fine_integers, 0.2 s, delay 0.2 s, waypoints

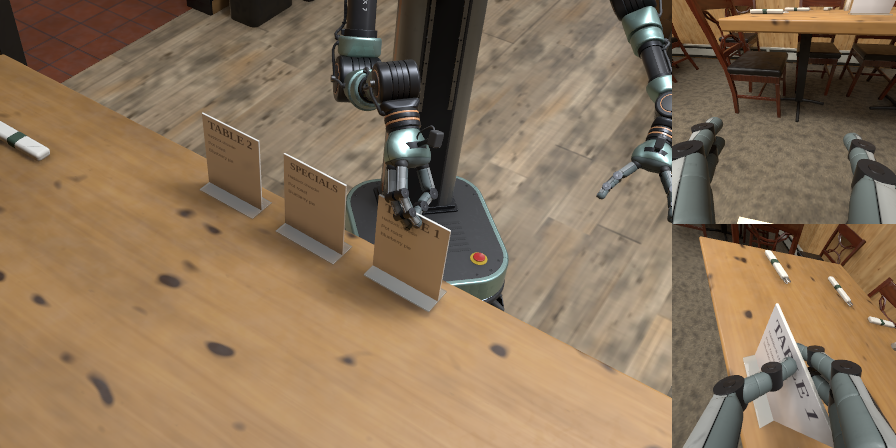R 662 -250 940, 77 4 -64, 37 -85 38, 0, tips 0 5 137, 12 16 149, -12 16 149. L 451 308 713, 71 -53 -47, -61 -79 -5, 126, tips 0 75 145, 12 -74 147, -12 -74 147. Camera 1600 -573 1858, -71 14 -69, 17 99 3
66250,-25031,94041,25653,7637,12272,0,0,475,13657,1152,1603,14947,-1151,1556,14915,45135,30807,71302,23180,-8324,14227,12610,0,7516,14544,1151,-7410,14652,-1151,-7410,14652

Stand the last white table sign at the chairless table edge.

66401,-25066,92812,25650,7652,12263,0,0,1619,12862,1151,418,14543,-1152,281,14476,45089,30880,71226,23192,-8332,14218,12610,0,7516,14543,1151,-7410,14652,-1151,-7410,14652
